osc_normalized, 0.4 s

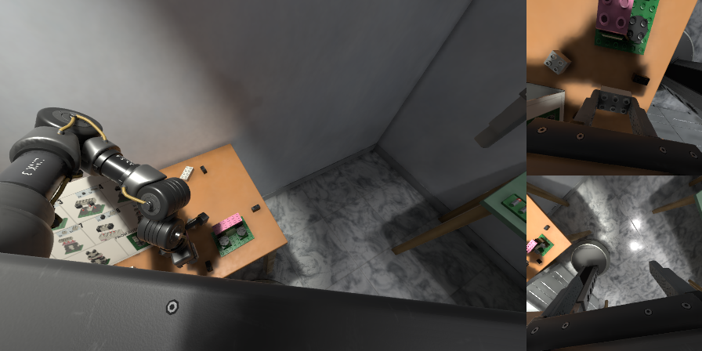R 370 -350 522, 0 0 -100, 18 -98 0, 110. L 252 247 77, 0 -1 -100, -83 -56 0, 46. Camera 120 8 738, 55 6 -83, 10 -99 0

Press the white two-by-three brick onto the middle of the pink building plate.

[0.000, 0.000, 0.000, 0.000, 0.000, 0.000, -1.00, 0.317, -0.364, 0.250, -0.001, -0.004, 0.032, 0.33]
